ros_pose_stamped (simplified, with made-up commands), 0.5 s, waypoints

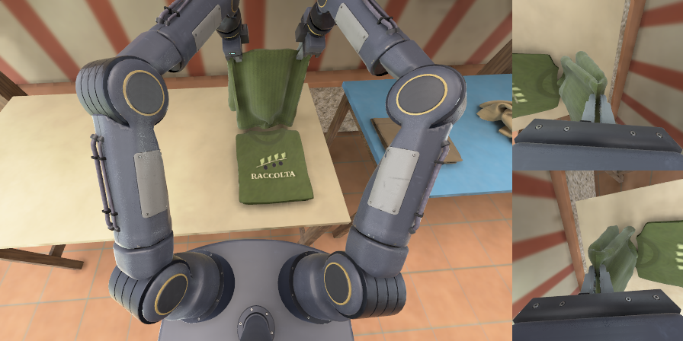R 711 -137 361, 49 16 -86, -86 -7 -50, 7. L 696 63 362, 50 -9 -86, 86 7 50, 8. Base. Camera 43 0 732, 52 0 -86, 1 -100 0
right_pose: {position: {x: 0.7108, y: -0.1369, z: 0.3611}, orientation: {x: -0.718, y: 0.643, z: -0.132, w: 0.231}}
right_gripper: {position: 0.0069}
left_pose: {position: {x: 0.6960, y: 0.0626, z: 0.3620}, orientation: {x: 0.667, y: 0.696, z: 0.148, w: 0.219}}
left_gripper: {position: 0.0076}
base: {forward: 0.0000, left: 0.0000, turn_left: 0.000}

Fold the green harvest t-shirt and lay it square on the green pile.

right_pose: {position: {x: 0.6801, y: -0.1402, z: 0.3290}, orientation: {x: -0.718, y: 0.644, z: -0.136, w: 0.224}}
right_gripper: {position: 0.0047}
left_pose: {position: {x: 0.6647, y: 0.0608, z: 0.3299}, orientation: {x: 0.668, y: 0.696, z: 0.152, w: 0.215}}
left_gripper: {position: 0.0054}
